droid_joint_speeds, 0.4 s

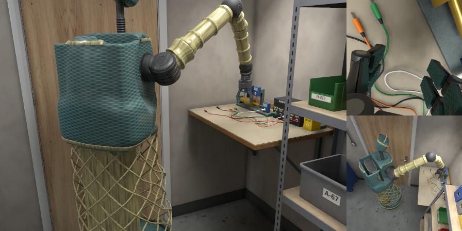R joints 132 25 -3 92 -24 -40 -1, 771 -475 83, -1 -1 -100, -2 -100 1, 69. Torso joints 690. Base. Camera -1251 -855 564, 88 39 -28, 41 -91 -2

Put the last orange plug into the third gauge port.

[-0.09, 0.01, 0.34, 0.03, -0.36, -0.06, -0.75, 0.38, 0.000, 0.000, 0.000, 0.000]
